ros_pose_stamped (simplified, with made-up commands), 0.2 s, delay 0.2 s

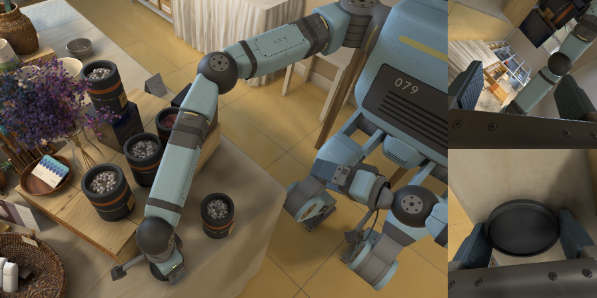R 780 -215 765, 0 0 -100, 0 -100 0, 85. L 422 -62 980, 10 -92 -37, 56 -25 79, 94. Camera 841 47 1515, -43 -46 -78, -75 67 2
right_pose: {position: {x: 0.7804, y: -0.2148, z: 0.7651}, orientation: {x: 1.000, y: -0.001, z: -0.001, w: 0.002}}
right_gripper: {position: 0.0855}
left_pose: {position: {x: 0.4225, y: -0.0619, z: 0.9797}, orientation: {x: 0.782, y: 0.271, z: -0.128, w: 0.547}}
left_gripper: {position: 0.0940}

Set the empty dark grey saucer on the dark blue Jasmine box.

right_pose: {position: {x: 0.7803, y: -0.2147, z: 0.7751}, orientation: {x: 1.000, y: -0.001, z: 0.000, w: 0.002}}
right_gripper: {position: 0.0699}
left_pose: {position: {x: 0.4225, y: -0.0619, z: 0.9797}, orientation: {x: 0.781, y: 0.271, z: -0.129, w: 0.547}}
